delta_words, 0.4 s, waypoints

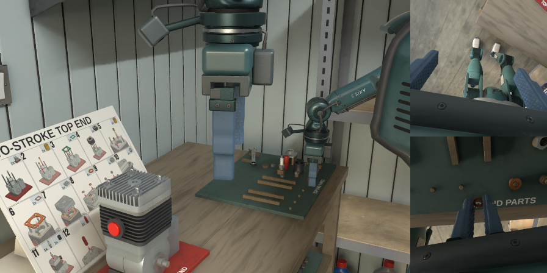R 306 479 1133, 0 100 0, 34 0 94, 14. L 28 157 465, 0 100 0, 17 0 99, 110. Base. Camera 516, 0 29 96, 100 0 0

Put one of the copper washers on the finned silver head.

R left 130 up 70 near 67 cw 2 close 4 L right 0 B500500500
